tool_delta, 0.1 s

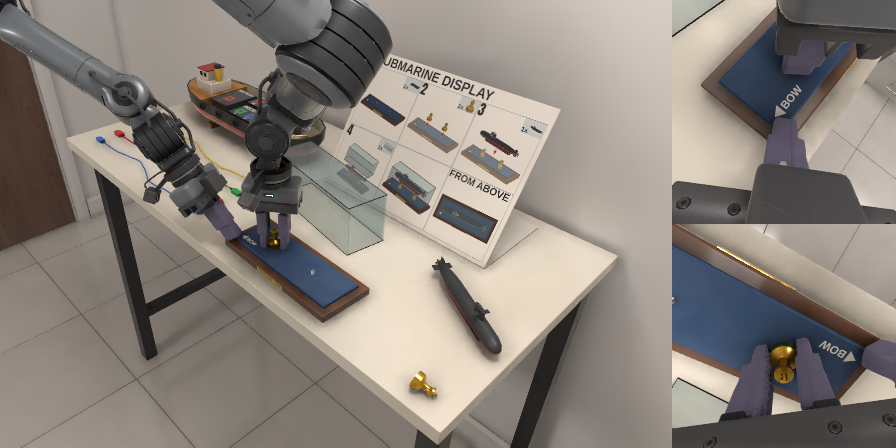R -97 599 813, 0 100 0, -99 0 15, 25. L -180 603 839, 55 82 -17, -30 0 -95, 0. Base. Camera 636, 1 57 82, 100 -2 0

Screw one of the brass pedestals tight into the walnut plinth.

R500499500500500551475 L497500505500500500500 B500500500
